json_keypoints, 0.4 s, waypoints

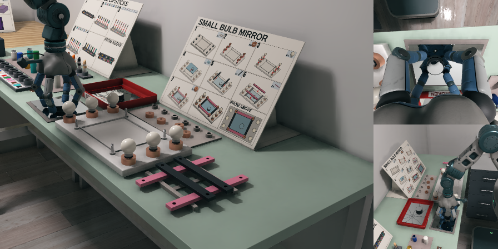R 437 180 26, -1 0 -100, 74 67 0, 64, tips 0 -41 157, 41 0 157, 0 41 157, -41 0 157. Camera -69 -1047 501, 58 72 -38, 79 -62 4
{"arm": {"points": [438.1, 179.7, 146.1, 406.2, 151.9, 26.3, 468.3, 207.8, 25.9], "thumb": [0.0, -41.3, 157.1], "index": [40.9, 0.0, 157.1], "middle": [0.0, 41.3, 157.3], "ring": [-41.2, 0.0, 157.5]}}

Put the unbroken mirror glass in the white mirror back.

{"arm": {"points": [436.9, 180.4, 146.4, 409.3, 154.9, 26.5, 464.9, 204.8, 26.4], "thumb": [0.0, -37.3, 157.1], "index": [36.9, 0.0, 157.1], "middle": [0.0, 36.3, 157.3], "ring": [-36.1, 0.0, 157.4]}}
